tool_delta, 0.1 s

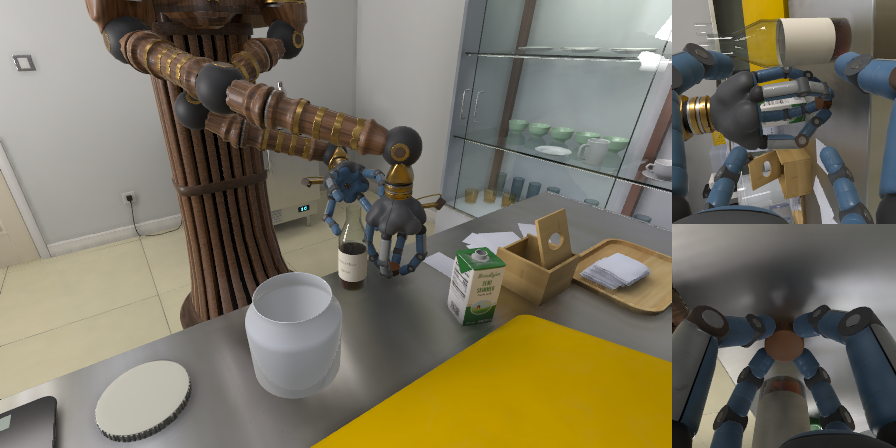R 129 477 705, 0 100 0, -45 0 -89, 33, tips 0 -25 178, 26 0 178, 0 27 178, -27 -1 178. L 53 384 808, 22 24 -95, -73 69 1, 128, tips 0 74 179, 74 0 179, 0 -74 179, -74 0 179. Camera 508, 0 46 89, 100 1 0

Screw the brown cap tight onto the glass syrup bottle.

R500500462500500500486t500517491i477500487m500475486r524501487 L500500500500500500501t500500500i500500500m500500500r500500500
